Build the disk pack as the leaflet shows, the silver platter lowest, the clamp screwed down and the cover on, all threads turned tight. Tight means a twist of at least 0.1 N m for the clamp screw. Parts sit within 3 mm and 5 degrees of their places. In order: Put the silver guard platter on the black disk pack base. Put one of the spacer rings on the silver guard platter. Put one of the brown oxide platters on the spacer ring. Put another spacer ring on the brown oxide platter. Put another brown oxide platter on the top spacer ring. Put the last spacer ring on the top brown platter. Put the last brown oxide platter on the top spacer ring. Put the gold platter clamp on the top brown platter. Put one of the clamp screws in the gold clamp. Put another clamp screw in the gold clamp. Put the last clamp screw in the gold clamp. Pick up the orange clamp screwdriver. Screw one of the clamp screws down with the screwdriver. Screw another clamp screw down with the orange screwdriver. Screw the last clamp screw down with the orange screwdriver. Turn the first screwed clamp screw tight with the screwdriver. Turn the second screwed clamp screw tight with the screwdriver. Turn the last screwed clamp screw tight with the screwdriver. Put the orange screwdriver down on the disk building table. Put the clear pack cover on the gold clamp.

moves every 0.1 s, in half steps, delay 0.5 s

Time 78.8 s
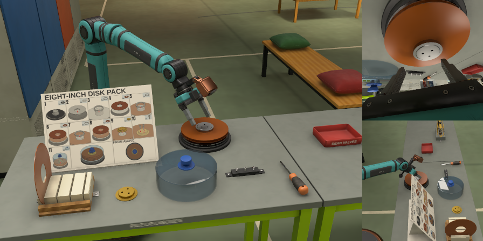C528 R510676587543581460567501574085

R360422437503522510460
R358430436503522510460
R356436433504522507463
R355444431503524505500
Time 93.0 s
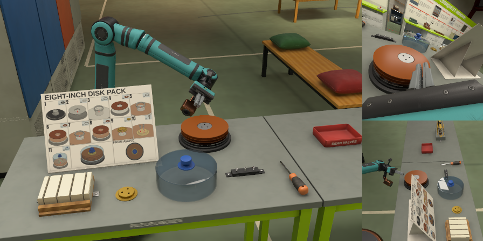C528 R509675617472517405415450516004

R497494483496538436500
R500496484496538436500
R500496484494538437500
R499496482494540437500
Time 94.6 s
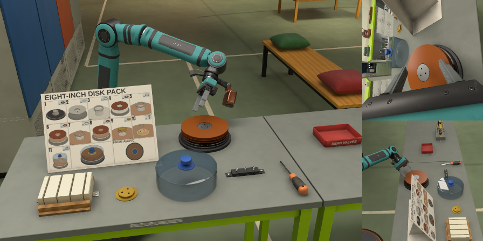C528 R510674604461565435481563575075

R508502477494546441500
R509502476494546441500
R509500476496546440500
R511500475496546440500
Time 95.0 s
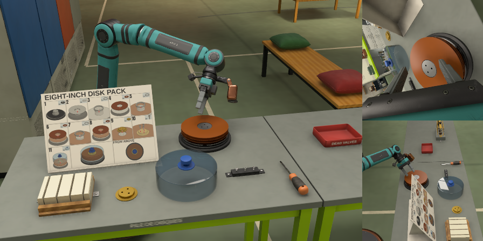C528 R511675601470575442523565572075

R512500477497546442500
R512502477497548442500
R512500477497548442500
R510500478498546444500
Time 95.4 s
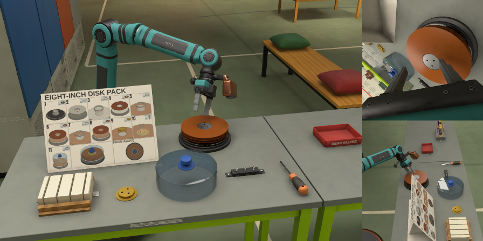C528 R513676596481582446561553559075

R507498480497540451500
R505498485498532460500
R503498489499522473500
hold
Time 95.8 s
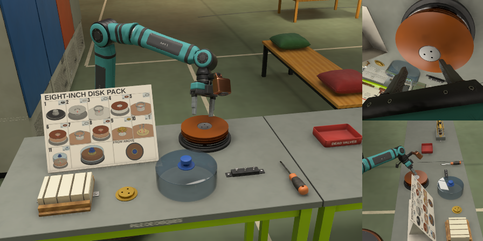C528 R516676592496585447590526534075

hold
hold
R499496503
hold
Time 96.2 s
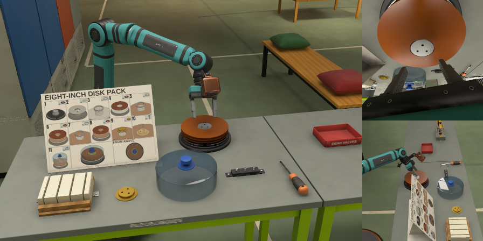C528 R517677589506584446599502515075

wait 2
R497498502
B500501500
R495498503 B500502500
R494496501 B499502500
R492496502 B499502500
R489496501 B499503500
B499504500
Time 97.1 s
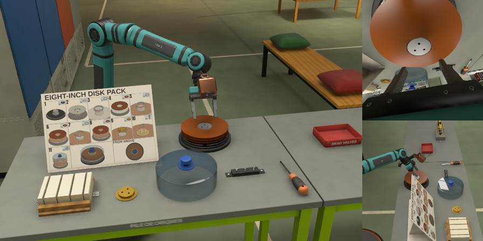C528 R517677588507584446599500513075

R491498500 B499504500
R489496501 B499504500
R485496502 B499504500
R485498502 B499505500
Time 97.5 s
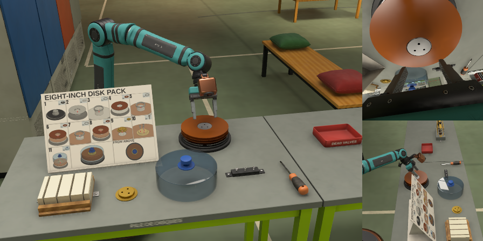C528 R517676588507584446599500513075

R485498502 B499505500
R485496502 B498506500
R482496501 B498506500
R482496501 B498507500
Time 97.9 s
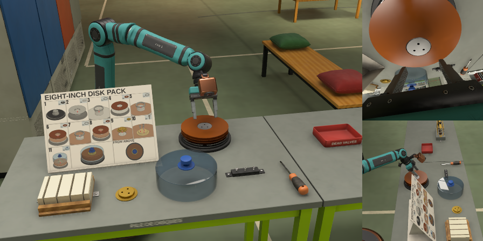C528 R517677588507584446599500513075

R481496499 B498507500
R479498500 B498508500
R478496501 B498508500
R478498501 B498508500
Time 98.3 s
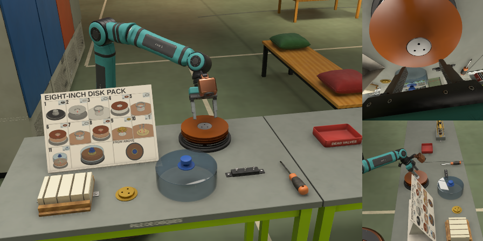C528 R517677588507584446599500513075

R477498499 B498508500
R477496499 B498509500
R475496500 B498510500
R473496501 B497510500
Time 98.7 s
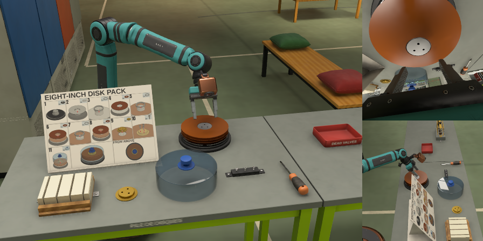C528 R517677588507584446599500513075

R473496501 B497510500
R472498500 B497510500
R471498498 B497511500
R469498499 B497511500
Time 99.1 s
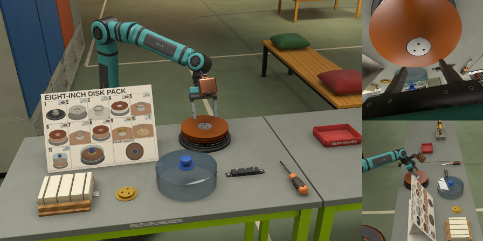C528 R517677588507584446599500513075

R468496500 B497512500
R468496500 B497512500
R468496500 B497512500
R468498500 B497512501
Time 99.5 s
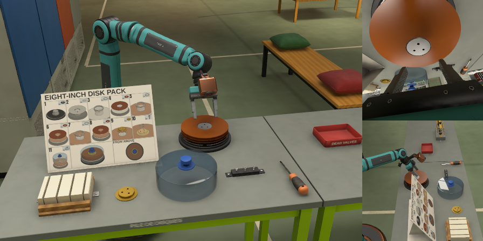C528 R517677588507584446599500513075

R465496499 B497513501
R465496499 B496514500
R465496499 B496514500
R463498500 B496514500
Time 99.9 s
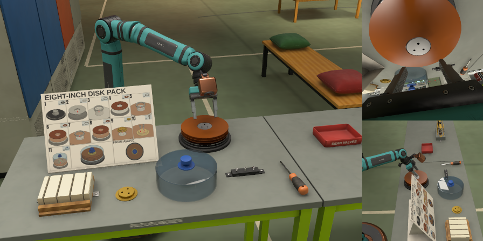C528 R518677588507584446599500513075

R462498498 B497514500
R461498499 B496514500
R461496499 B496515500
R461496499 B496515500
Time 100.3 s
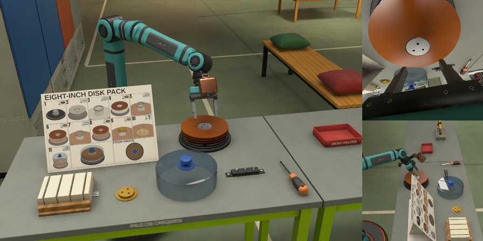C528 R518677588507584446599500513075

R460498498 B496515500
R460498498 B496515500
R459496500 B496516500
R459496500 B496517500
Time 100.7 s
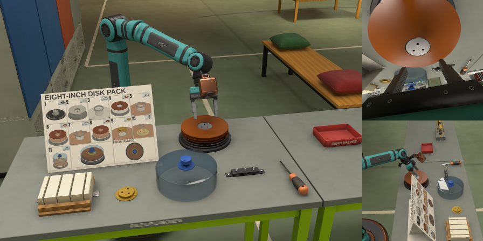C528 R518677588507584446599500513075

R458498499 B496517500
R457498497 B496516500
R455496498 B496516500
R455496498 B495517500
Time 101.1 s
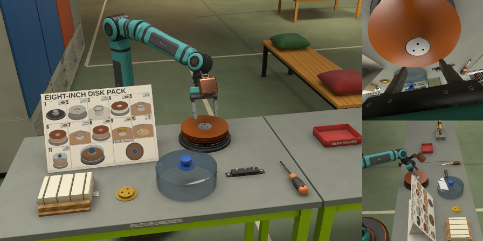C528 R518677588507584446599500513075

R456496500 B495517500
R455498498 B495517500
R452498497 B496517500
R453498499 B496518500
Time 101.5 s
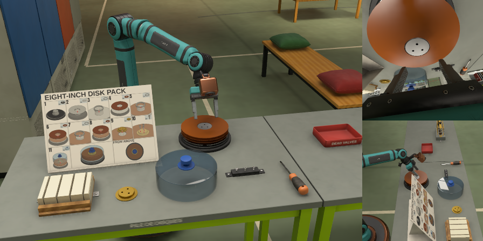C528 R518677588507584446599500513075

R453496499 B495518500
R453496499 B495518500
R453498499 B495518501
R452498497 B495518501
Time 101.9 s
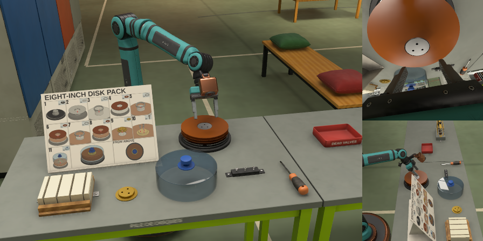C528 R518677588507584446599500513075

R453498499 B495518500
R451496498 B495518500
R451498498 B496519500
R451498498 B495519500
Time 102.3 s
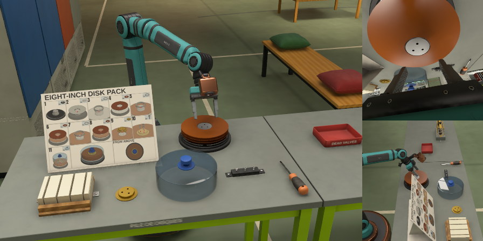C528 R518676588507584446599500513075

R452498497 B495519500
R453496499 B495518500
R452496497 B495519500
R452498497 B495519500
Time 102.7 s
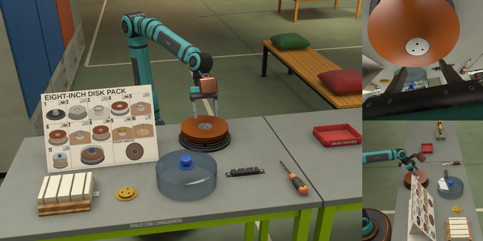C528 R518677588507584446599500513075

R451498498 B495519500
R451498498 B495518500
R451498498 B495519500
R451498498 B495519500
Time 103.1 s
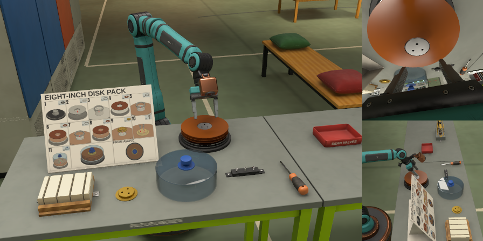C528 R518677588507584446599500513075

R452498497 B495519500
R451498498 B495519500
R453496499 B495519500
R452496497 B495519500
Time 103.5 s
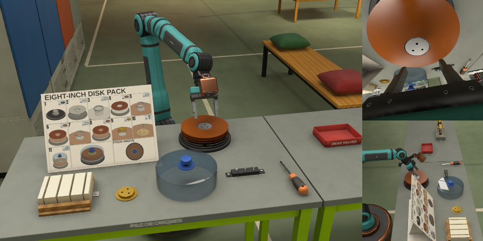C528 R518677588507584446599500513075

R452496497 B495518500
R452498497 B495518500
R451498498 B495518501
R453498499 B496519501
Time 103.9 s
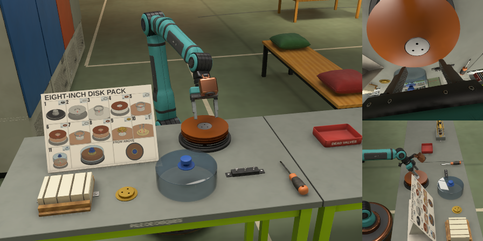C528 R518677588507584446599500513075

R452498497 B496519500
R454498496 B495518500
R453498499 B495518500
R453498499 B495518500
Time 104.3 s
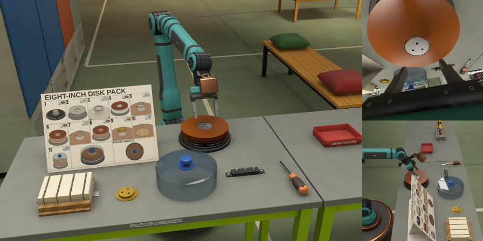C528 R518676588507584446599500513075

R455498498 B495518500
R454498496 B495518500
R455496498 B496518500
R455498498 B496517500
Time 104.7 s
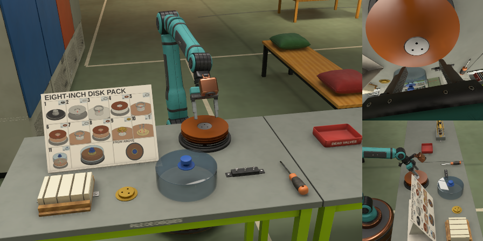C528 R518677588507584446599500514075

R455498498 B496517500
R456498500 B495517500
R458498499 B495517500
R458498499 B495517500
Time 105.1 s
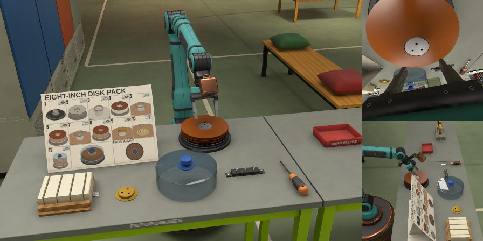C528 R518677588507584446599500514075

R457498497 B496517500
R457498497 B496516500
R460498498 B496516500
R458496499 B496516500
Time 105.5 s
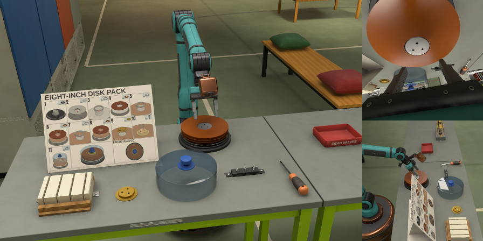C528 R518677588507584446599500514075

R461496499 B496516500
R461498499 B496515500
R462498498 B496515500
R462498498 B496515500
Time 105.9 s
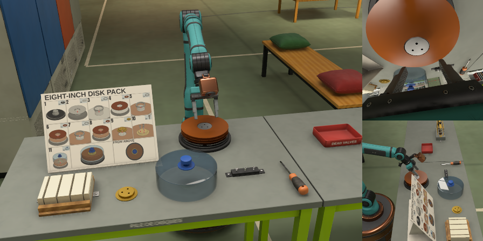C528 R518677588507584446599500514075

R464498497 B496514501
R462498498 B496514501
R465498499 B496514500
R465498499 B497514500
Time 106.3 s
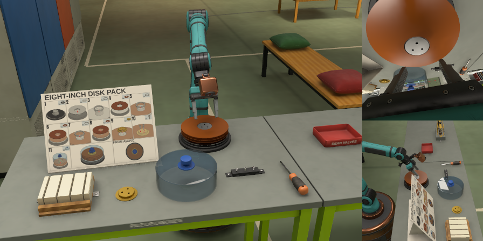C528 R518677588507584446599500514075

R467498498 B497513500
R465498499 B497513500
R468498500 B496513500
R469498499 B497512500
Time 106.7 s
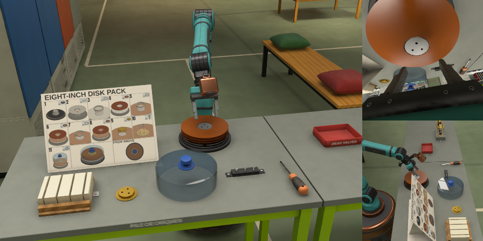C528 R518677588508584446599500514075

R469498499 B497512500
R469500499 B497512500
R470498501 B497511500
R472498500 B497511500
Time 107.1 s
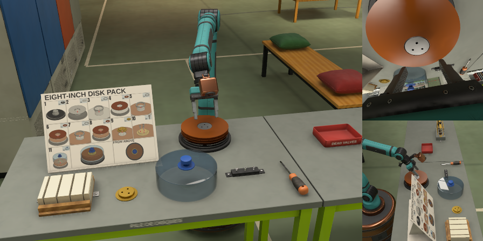C528 R518676588508584446599500514075

R471498498 B497510500
R474498499 B497510500
R475498500 B498510500
R477498499 B498510500
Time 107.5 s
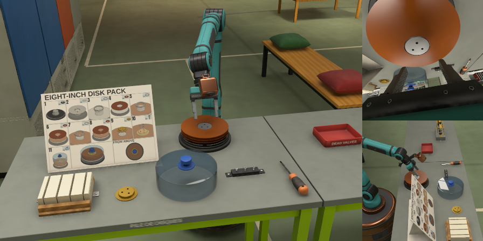C528 R518677588508584446599500514075

R478498498 B498509500
R478496498 B497508500
R478496501 B497508500
R479496500 B498508500
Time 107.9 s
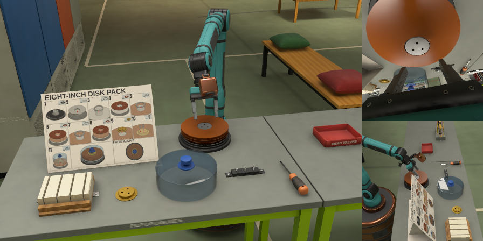C528 R518677588508584446599500514075

R482498501 B498508500
R483500498 B498507500
R482498501 B498507500
R482498501 B499506500
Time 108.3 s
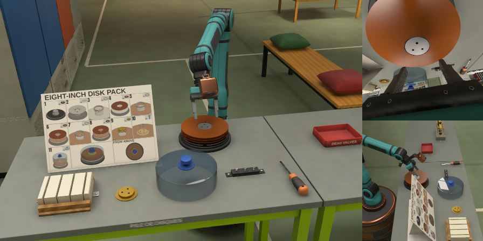C528 R518677587507584446599500514075

R485498502 B499506500
R487498501 B499505500
R489498501 B498505500
R488498500 B499505500
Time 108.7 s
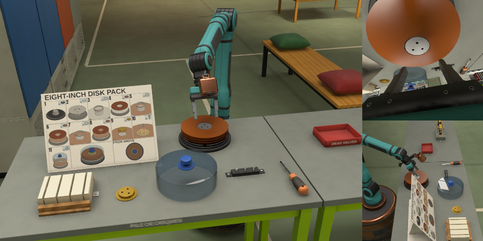C528 R518677588507584446599500514075

R489498501 B499504500
R491498500 B499504500
R491498500 B499503500
R494498501 B499503500
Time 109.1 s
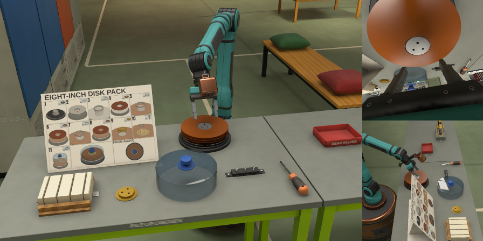C528 R518676588507584446599500514075

R494498501 B499502500
R495498503 B499502500
hold
R497498502 B500501500
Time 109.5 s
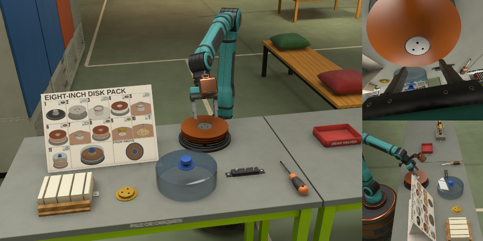C528 R518677588507584446599500514075

hold
hold
hold
R491498492500502500500
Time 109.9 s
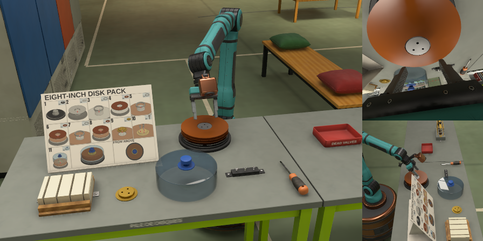C528 R518677588507584446599500514075

R481498479500504500500
R462498457502510499500
R444496438502514499500
R424496415502518499500
R408496398502522499500
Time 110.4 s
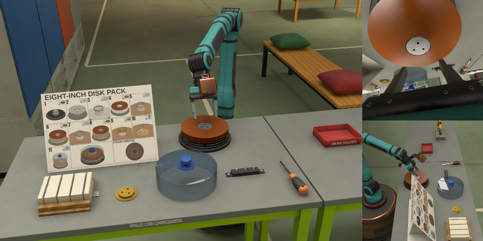C528 R518677588507584446599500514075

R399496387503524498500
R394496383503524498500
R393496381502524499500
R395498380500524500500
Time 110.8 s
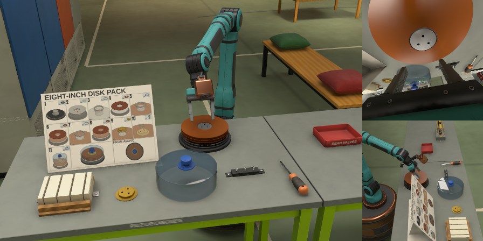C528 R509676579504584446600499507075

R395498380500524500500
R395500380500524500500
R393502381500524500500
R395504380500524500500
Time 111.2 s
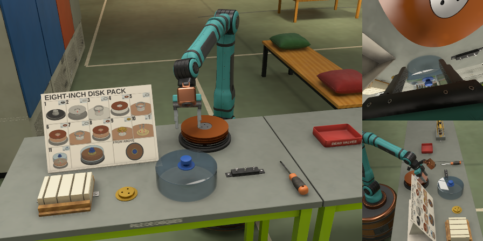C528 R495676562499585448600498495075

R398508381500526500500
R399516380501524502500
R402528381501524502500
R409540384500522504500
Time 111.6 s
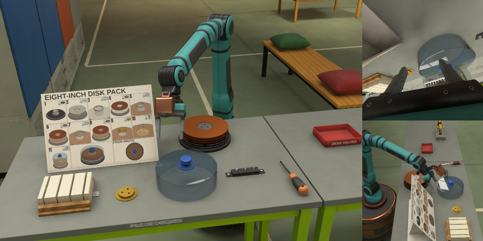C528 R477676543493586449598497482075

R421550398500520504500
R438554416500516504500
R456548440502512503500
R473536460
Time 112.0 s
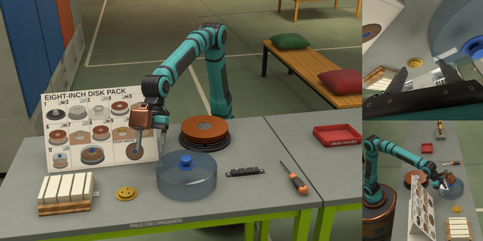C528 R460678523487587452595497469075

R486520480499504503500
R496508493
hold
hold
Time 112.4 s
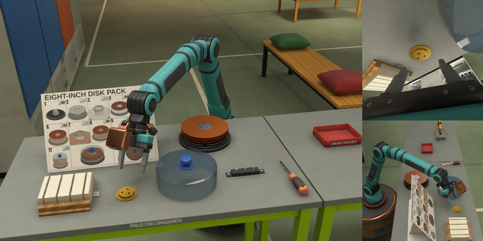C528 R446688506480587455591499458075

hold
hold
R503498501
R505498501
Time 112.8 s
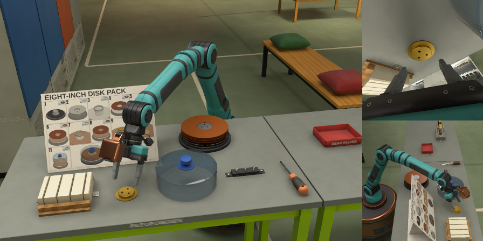C528 R444691503478587455590500456075

hold
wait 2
R503496501
hold
R503498501
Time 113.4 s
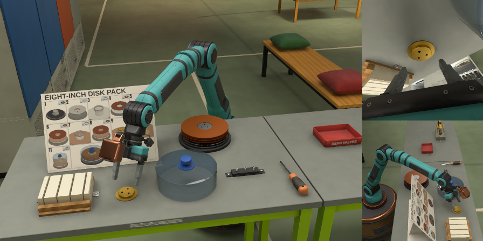C528 R445691503478587455590500456075

R501506497
R499518494
R497532490
R496542489502500499500
R498542492
R498536497
R500522500
